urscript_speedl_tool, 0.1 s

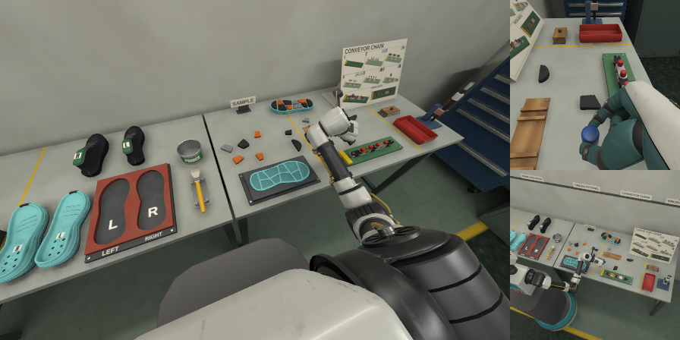R 361 498 552, 0 82 58, 100 0 -1, 10, tips 15 27 124, 15 60 125, 7 45 62, -10 42 56, -22 41 51. Base. Camera 601, 1 82 57, 100 -1 0

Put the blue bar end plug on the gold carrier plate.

speedl(in_tool([-0.030, 0.226, -0.040, -0.40, -0.03, 0.61]), a=5)
rq_move(255)
set_thumb([0.000, 0.000, 0.000])
set_index([0.000, 0.000, 0.000])
set_middle([0.000, 0.000, 0.000])
set_ring([0.000, 0.000, 0.000])
set_little([0.000, 0.000, 0.000])
set_base([0.000, 0.000, 0.00])
